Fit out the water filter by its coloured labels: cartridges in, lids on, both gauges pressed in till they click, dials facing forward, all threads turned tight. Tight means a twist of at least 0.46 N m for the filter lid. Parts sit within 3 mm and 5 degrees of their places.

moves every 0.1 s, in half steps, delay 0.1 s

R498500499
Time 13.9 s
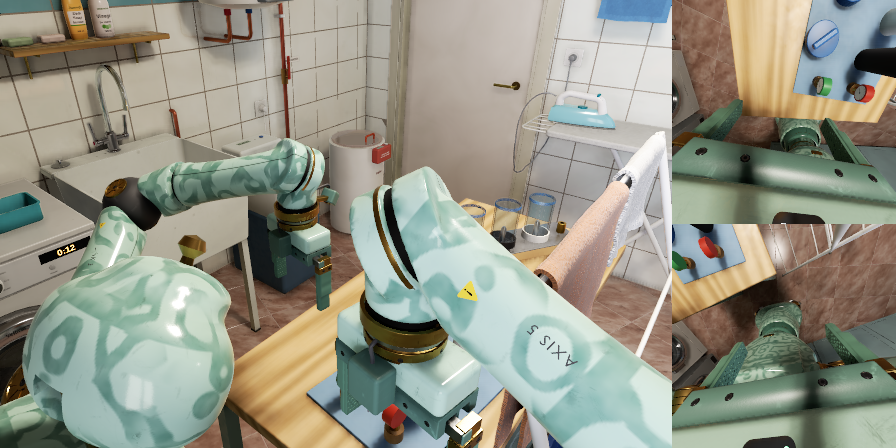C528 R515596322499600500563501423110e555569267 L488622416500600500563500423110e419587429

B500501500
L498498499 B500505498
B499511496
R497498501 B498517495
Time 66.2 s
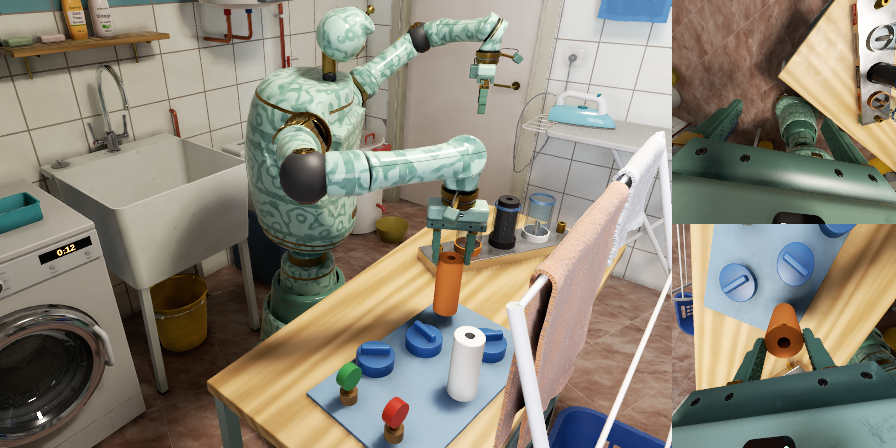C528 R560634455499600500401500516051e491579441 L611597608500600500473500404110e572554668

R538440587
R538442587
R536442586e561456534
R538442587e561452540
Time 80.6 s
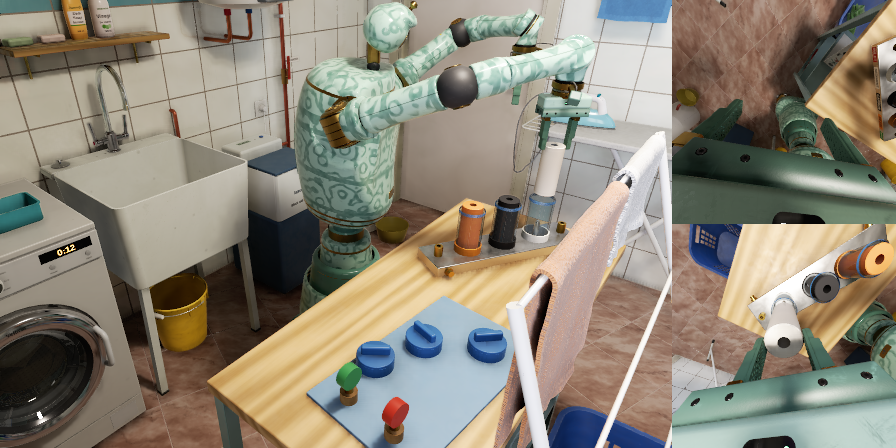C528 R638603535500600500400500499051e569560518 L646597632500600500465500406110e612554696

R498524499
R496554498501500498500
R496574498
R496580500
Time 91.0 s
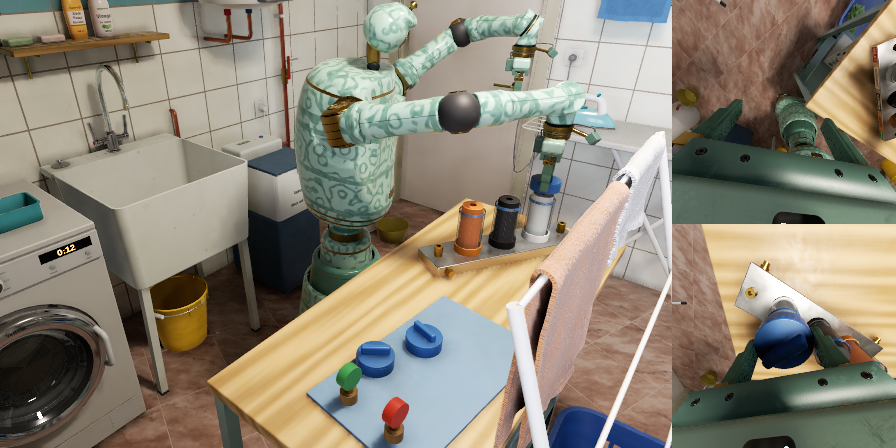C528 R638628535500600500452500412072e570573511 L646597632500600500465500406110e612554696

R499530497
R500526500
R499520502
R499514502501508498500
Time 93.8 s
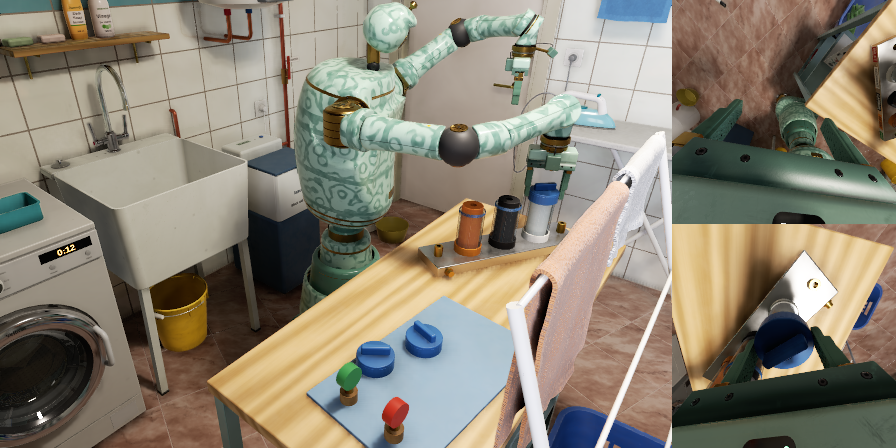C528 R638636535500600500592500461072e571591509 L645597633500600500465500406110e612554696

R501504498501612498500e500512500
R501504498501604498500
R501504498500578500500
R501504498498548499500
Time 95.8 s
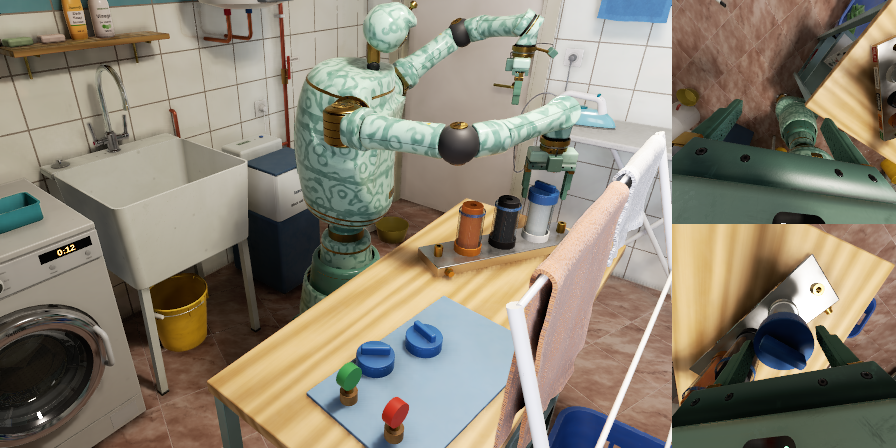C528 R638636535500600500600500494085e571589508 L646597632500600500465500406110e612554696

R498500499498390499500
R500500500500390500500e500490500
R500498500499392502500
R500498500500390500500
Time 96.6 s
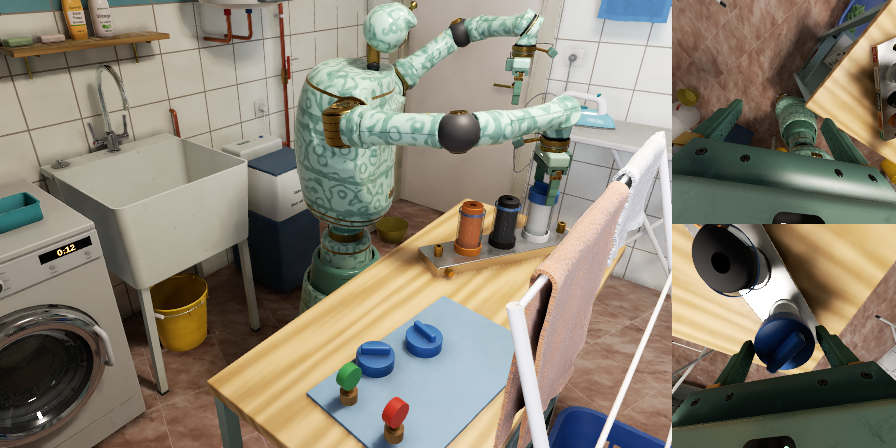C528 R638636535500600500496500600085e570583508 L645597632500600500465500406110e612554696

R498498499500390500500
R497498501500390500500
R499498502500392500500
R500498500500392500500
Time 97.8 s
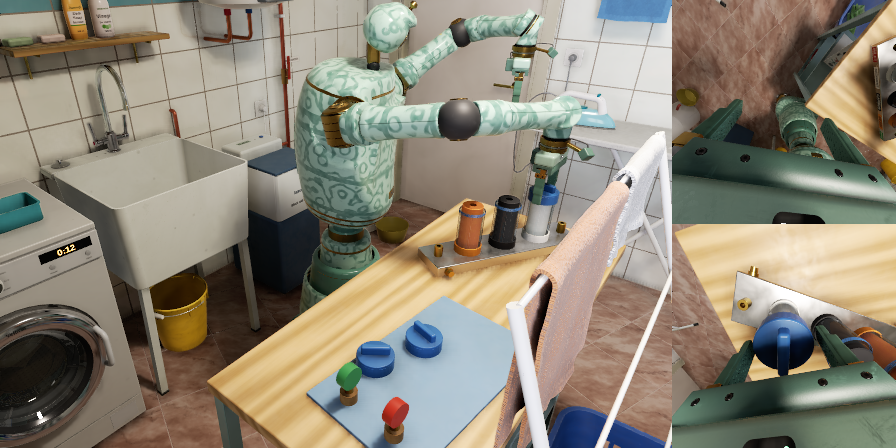C528 R638636535500600500440500420085e570576510 L646597632500600500465500406110e612554696

R500498500498478499500
hold
hold
R498500499500502500479
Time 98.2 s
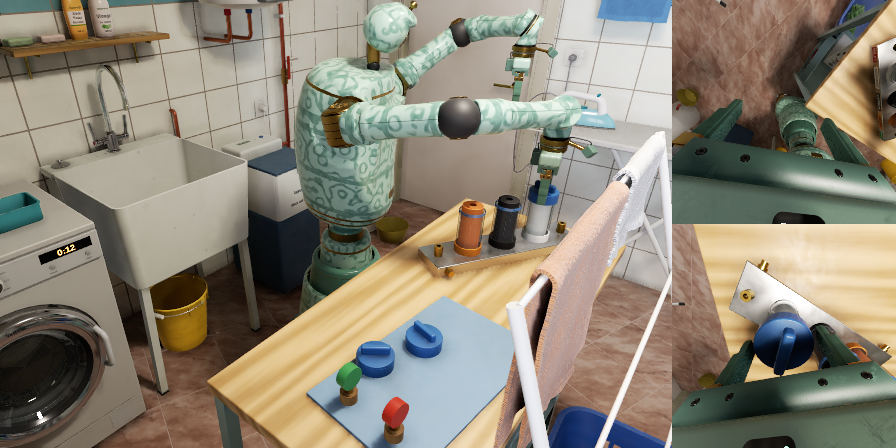C528 R638636535501600499453500412085e570575510 L646597632500600500465500406110e612554696

hold
hold
R498498499
R498498499500508500500
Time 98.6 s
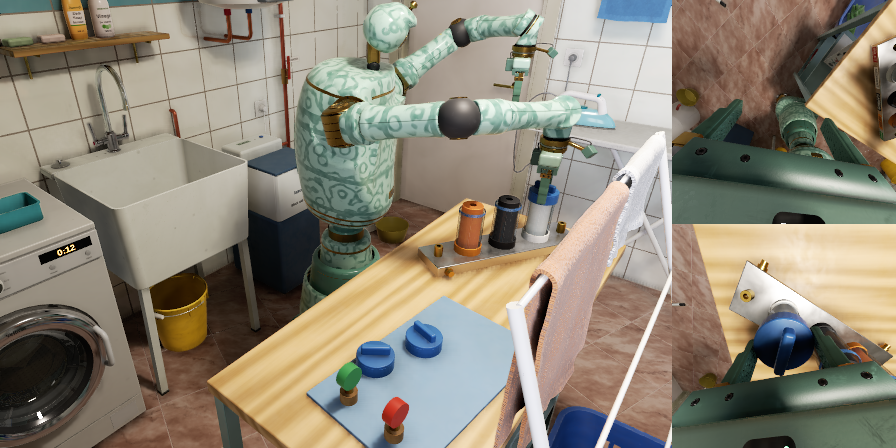C528 R638636535501600500452500412072e570576510 L646597633500600500465500406110e612554696

R498498499500546500500
R498498499500588500500
R498498499500606500500
R498498499500608500500
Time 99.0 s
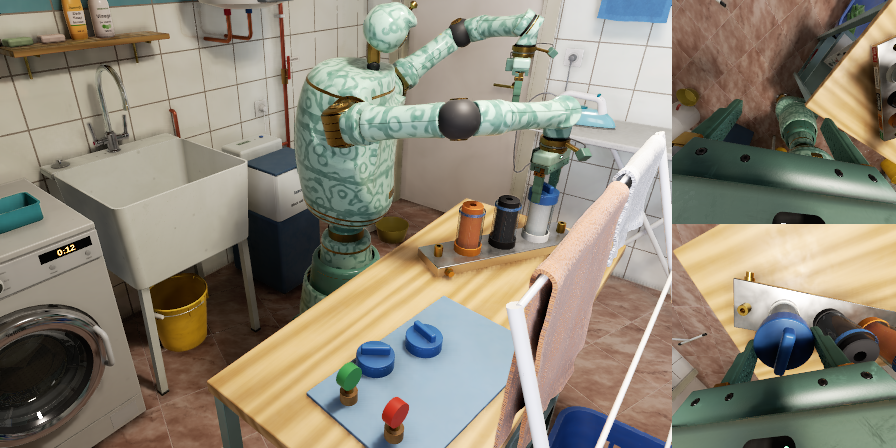C528 R638636535500600499419500441072e570576510 L646597632500600500465500406110e612554696

R498498499500610500500
R498498499500610500500e500516496
R498498499501610498500
R498498499501610498500
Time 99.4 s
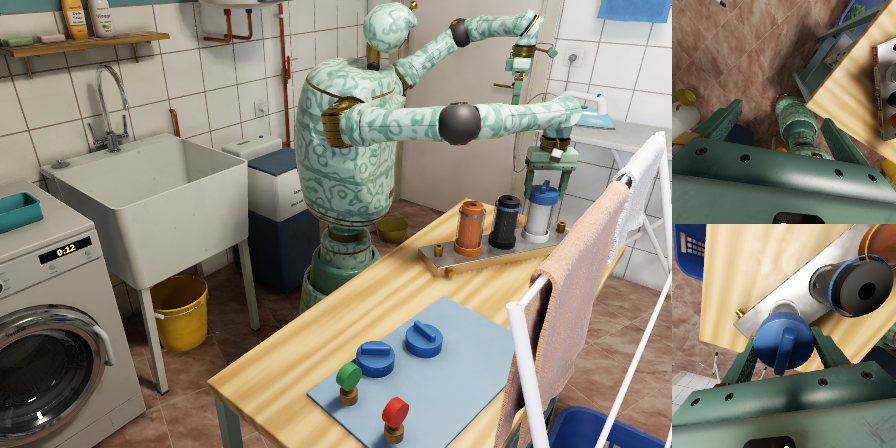C528 R638636535500600499402500521072e570578509 L646597632500600500465500406110e612554696

R498498499501610498500
R498498499501610498500
R498498499501610498500
R498498499501610498500
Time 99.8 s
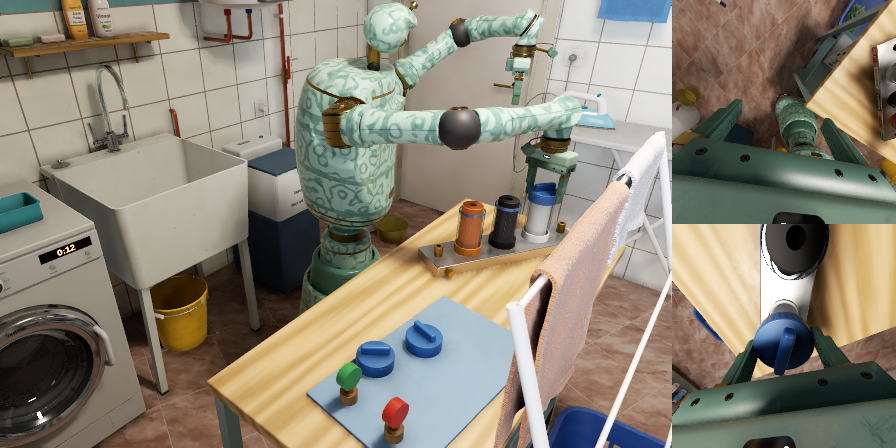C528 R638636535500600500450500586072e570581509 L646597632500600500465500406110e612554696

R500498500501610498500
R500498500499608497500
R498498499499610497500
R498498499499610497500
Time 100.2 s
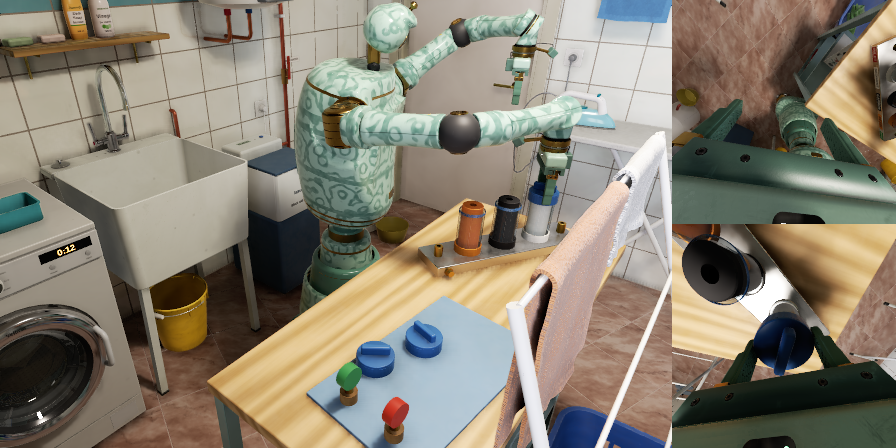C528 R638636535500600500530500595072e571583509 L646597632500600500465500406110e612554696

R498498499498610499500e499520497
R500498500498610499500
R500498500498610499500
R501498498498610499500
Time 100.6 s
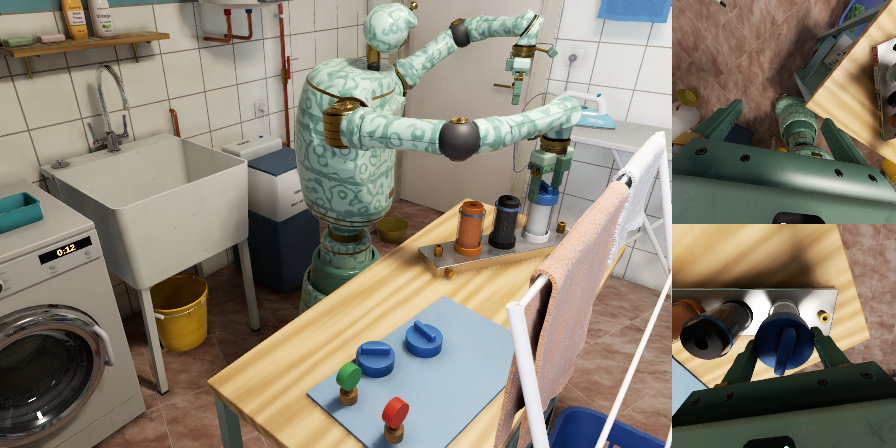C528 R638636535500600500591500541072e571587508 L646597632500600500465500406110e612554696

R499498497498610499500
R499496497498608499500
R499496497498610499500
R501496498498610499500
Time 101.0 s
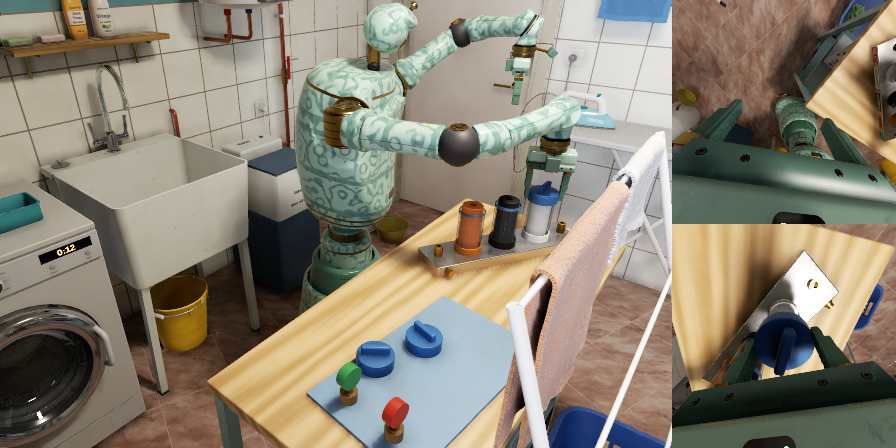C528 R638637535500600500592500461072e571590508 L646597632500600500465500406110e612554696

R501496498500610500500
R501496498500604500500
R501496498500576500500
R501496498500546500500
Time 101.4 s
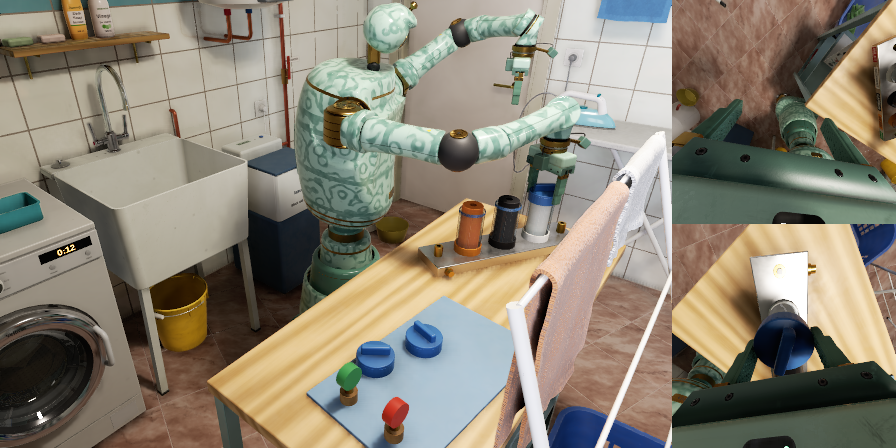C528 R638637535500600500543500410072e571594509 L646597632500600500465500406110e612554696

R501496498500522500500
hold
hold
R501496498500500500513
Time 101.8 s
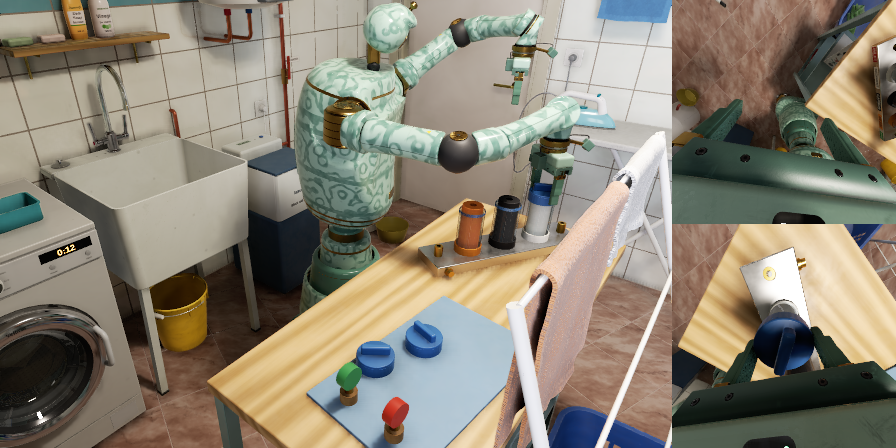C528 R638637535500600500523500403072e571595509 L645597632500600500465500406110e612554696

hold
hold
hold
R496500503500490500500
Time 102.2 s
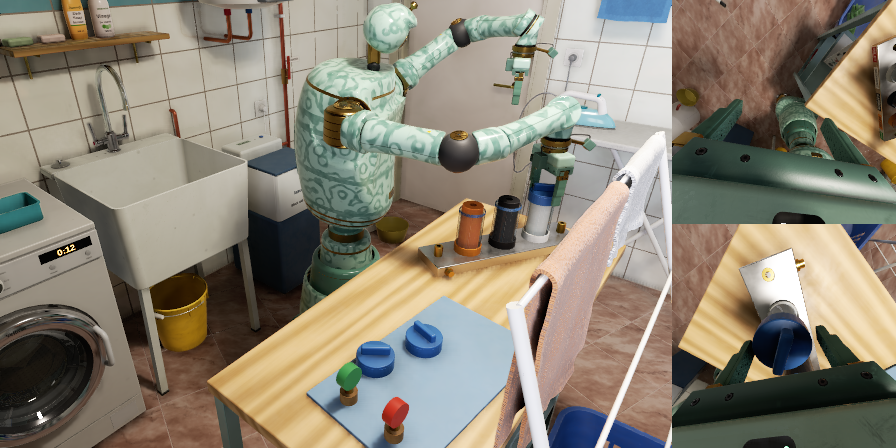C528 R638636534500600500522500402085e572594509 L646597632500600500465500406110e612554696

R497500501500452500500e500500500
R498498499500412500500
R499498502498396499500
R499498502498392499500
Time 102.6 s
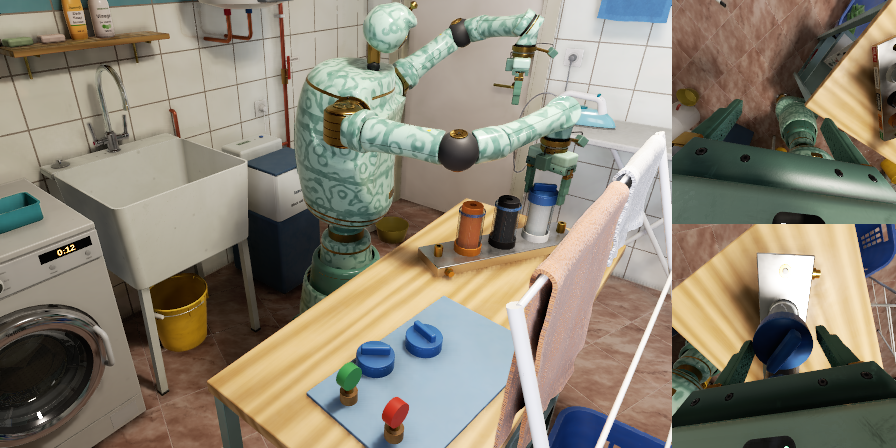C528 R638636534500600500563500422085e571594509 L646597632500600500465500406110e612554696

R497500501500390500500
R498500499500390500500
R498498499499390502500
R500498500500392500500
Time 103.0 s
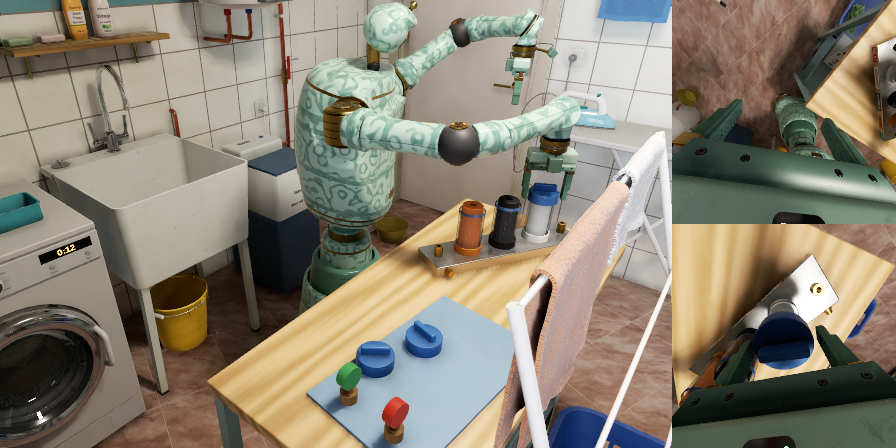C528 R638637534500600500600500494085e571590508 L646597632500600500465500406110e612554696

R499498502500392500500
R498498499498392499500
R498500499500390500500
R497498501500390500500
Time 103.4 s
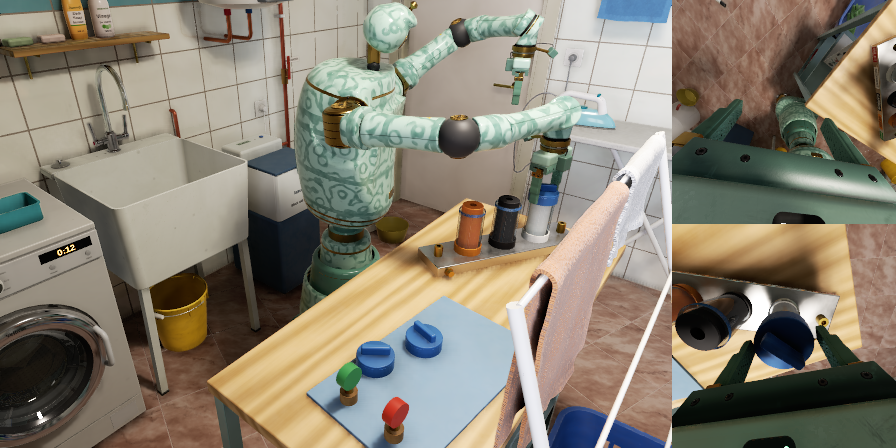C528 R638636534500600500572500570085e571585508 L646597632500600500465500406110e612554696

R499498502500390500500
R500498500500390500500
R500500500500392500500e499494502
R497498501500392500500
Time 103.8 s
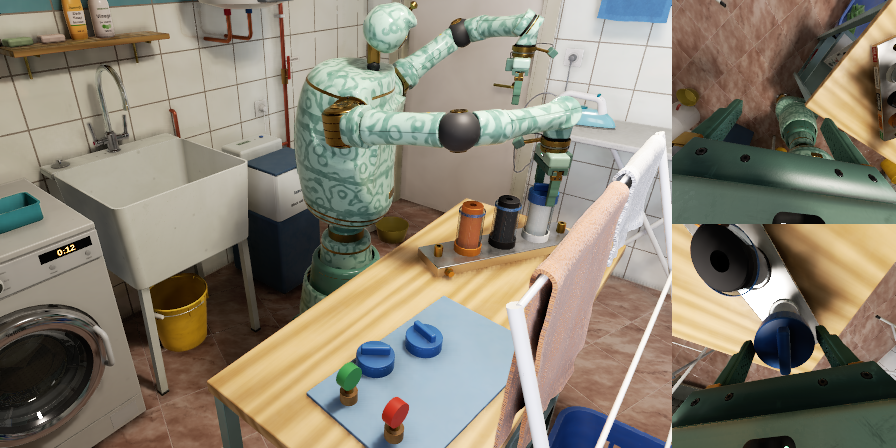C528 R638636534500600500496500600085e570582509 L646597632500600500465500406110e612554696

R497498501500390500500
R498500499500390500500
R500500500500390500500
R500498500500390500500
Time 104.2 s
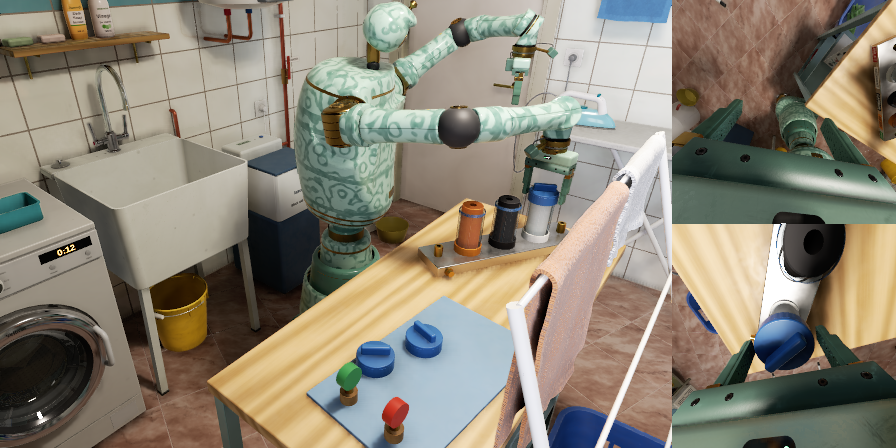C528 R638637534500600500423500564085e570580509 L646597632500600500465500406110e612553696

R497498501500390500500
R497498501500390500500
R500498500500390500500
R500498500500392500500
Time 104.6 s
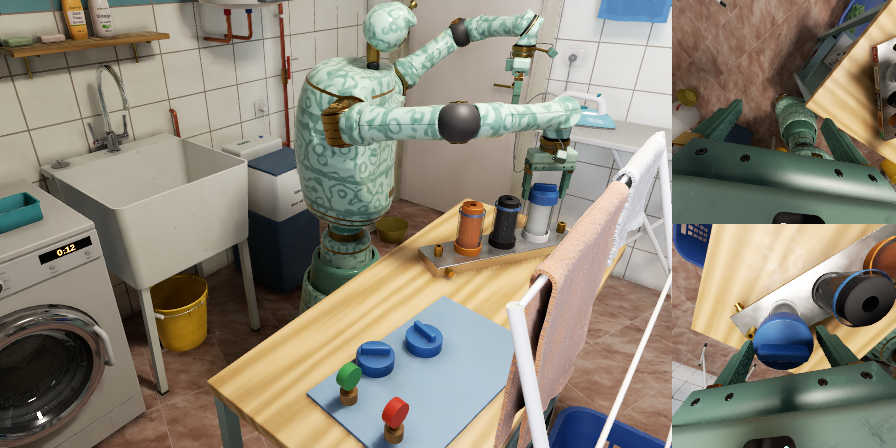C528 R638636535500600500400500496085e570578509 L646597632500600500465500406110e612553696

R497500501500392500500
R497500501500396500500
R500498500500422500500
R500498500500454500500
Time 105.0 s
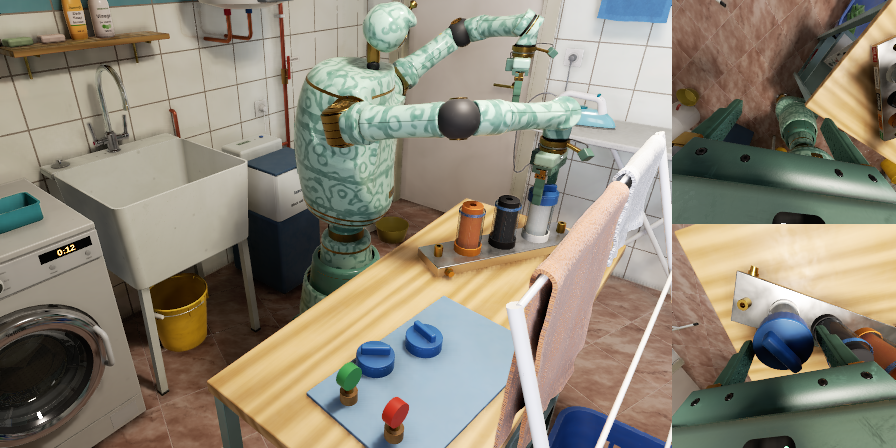C528 R638636535500600500440500420085e570576510 L646597632500600500465500406110e612553696

R499498502500478500500
hold
hold
R498500499500500500479
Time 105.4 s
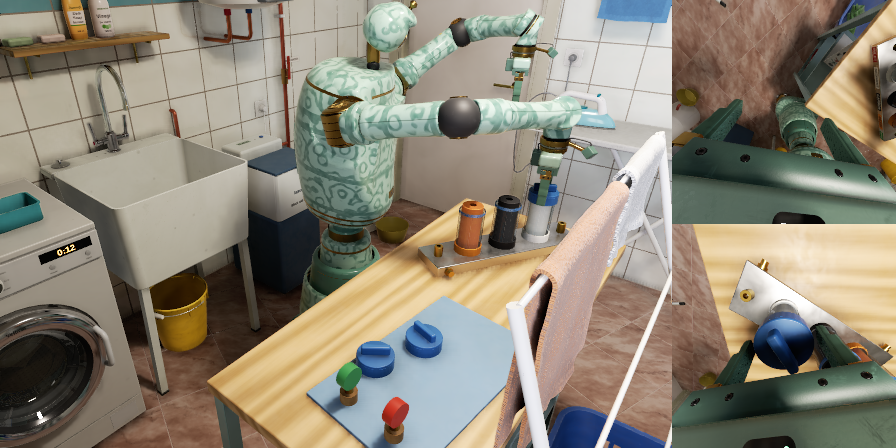C528 R638636535500600500452500412085e570575510 L646597632500600500465500406110e612553696

hold
hold
hold
R498500499500508500500
R498500499500548500500e502512496
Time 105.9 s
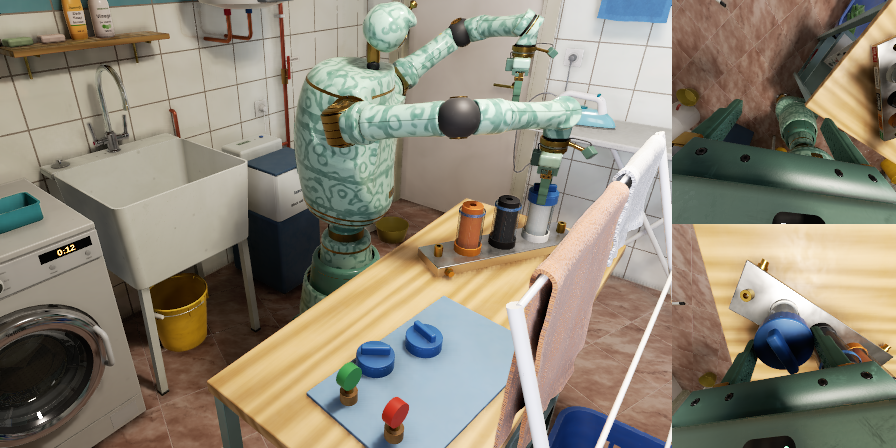C528 R638636535500600500453500412073e570575510 L646597632500600500465500406110e612553696

R498500499500588500500
R498500499500606500500
R498500499500610500500
R498500499500612500500
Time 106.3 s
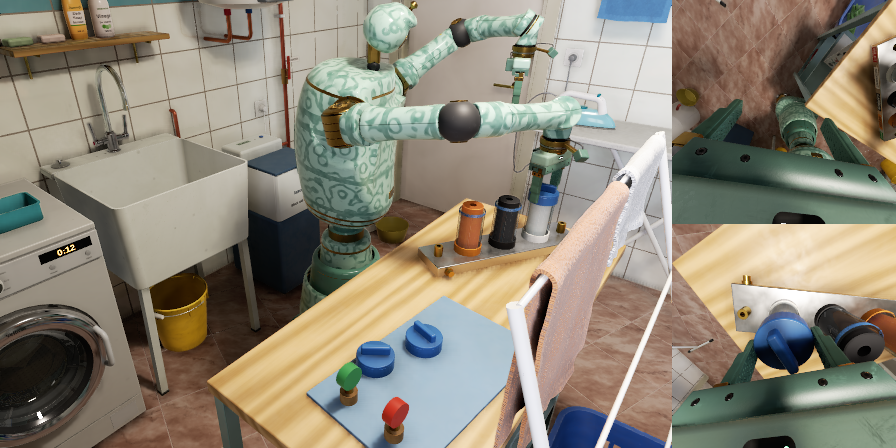C528 R638636535500600500414500450073e570577509 L646597632500600500465500406110e612554696

R498500499500610500500
R498500499500608500500
R498498499500608500500
R498498499500610500500
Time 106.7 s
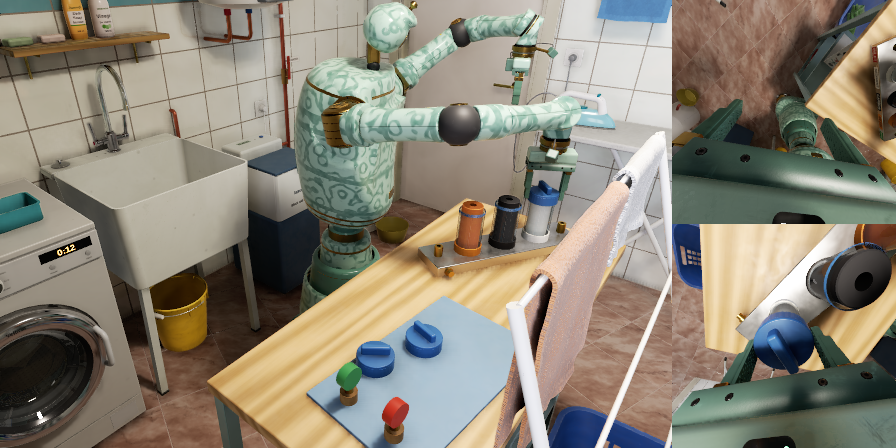C528 R638637535500600500402500521073e570579509 L646597632500600500465500406110e612554696

R498498499500610500500
R498498499500610500500
R498498499500610500500
R498498499501610498500
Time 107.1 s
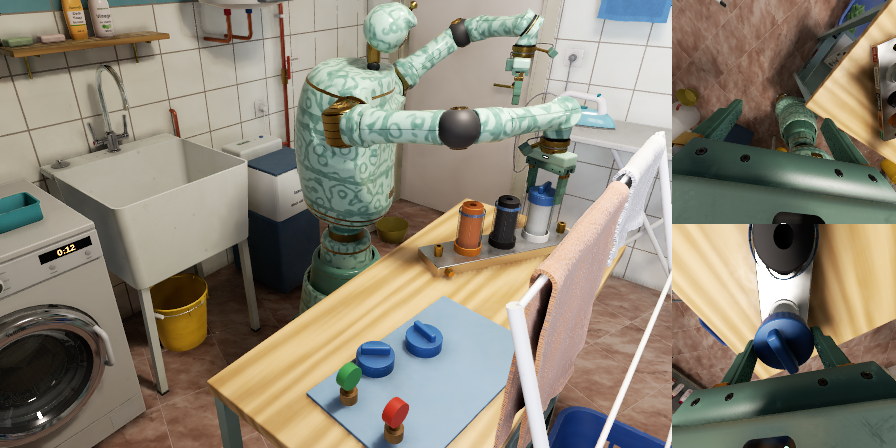C528 R638637535500600500449500586073e570581509 L646597632500600500465500406110e612554696

R498498499501608498500e502520496
R498498499501610498500
R500498500501610498500
R500498500501610498500
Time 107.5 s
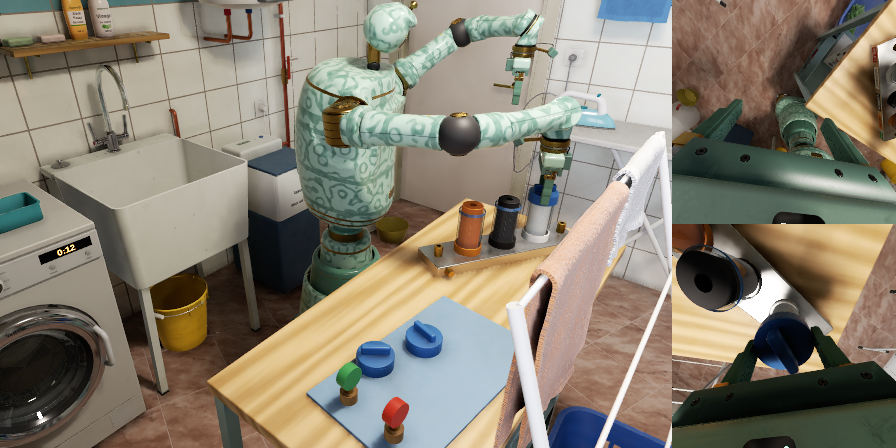C528 R638637535500600500540500592073e571584508 L646597632500600500465500406110e612554696

R500498500501610498500
R500498500501610498500
R498498499501608498500
R500498500499608497500
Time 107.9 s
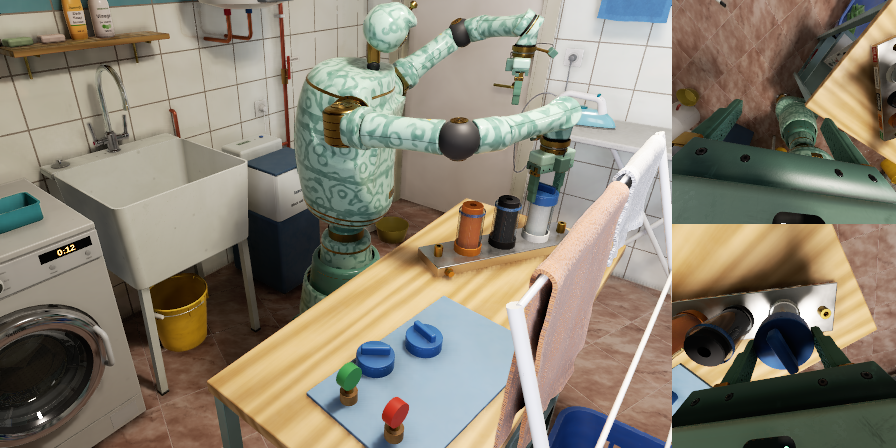C528 R638637535500600500595500531073e571587508 L646597632500600500465500406110e612554696

R501498498499610497500
R501498498499610497500
R501498498499610497500
R501498498499610497500
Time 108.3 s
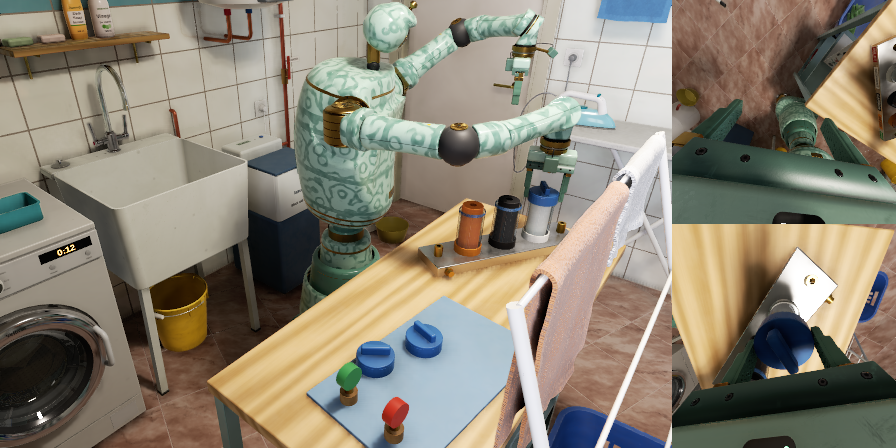C528 R638637535499600500592500460073e571591509 L646597632500600500465500406110e612554696

R501498498499604497500e503526504
R501498498499576497500
R501498498498548499500
R501498498498522499500
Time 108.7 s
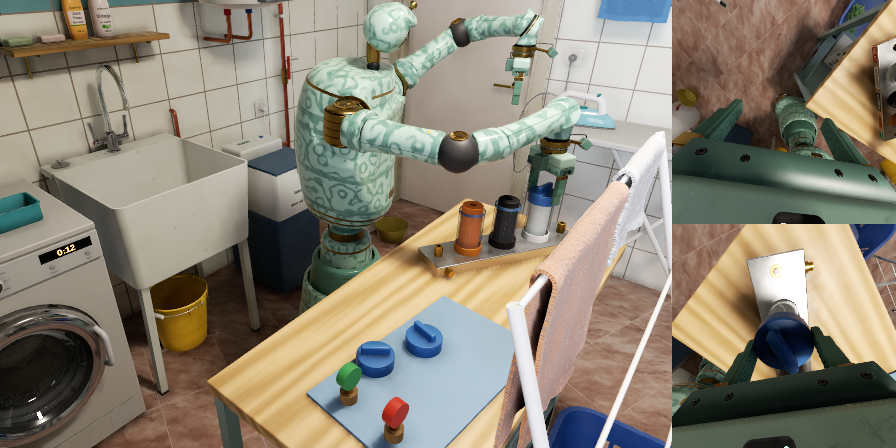C528 R638637535500600500532500405073e571595509 L646597632500600500465500406110e612554696

hold
hold
R501496498498498499512
hold
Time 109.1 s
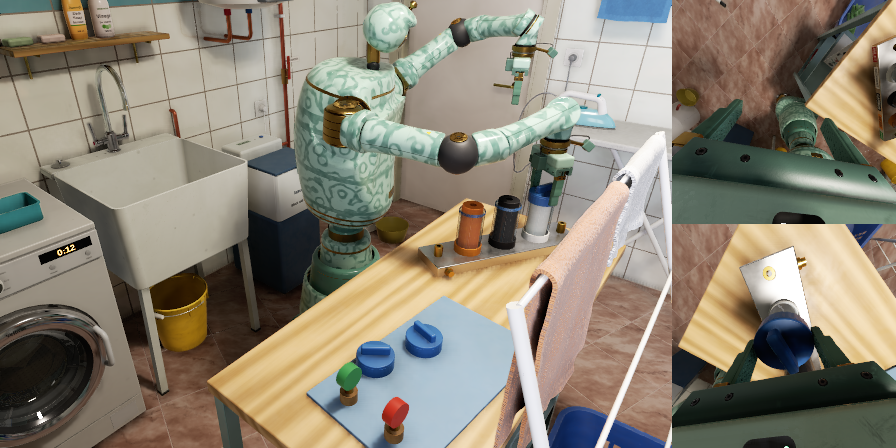C528 R638637535500600500522500402073e572596509 L645597632500600500465500406110e612554696

R497500501500492500500
R497500501500454500500
R499500502498414499500
R499498502498396499500
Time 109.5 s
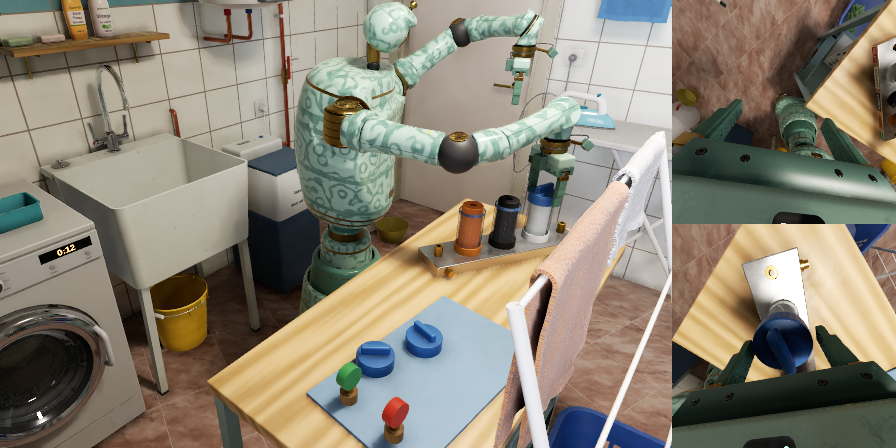C528 R638637534500600500529500404085e571595509 L646597632500600500465500406110e612554696

R497498501500394500500
R498498499500394500500
R500500500500394500500
R500500500500394500500
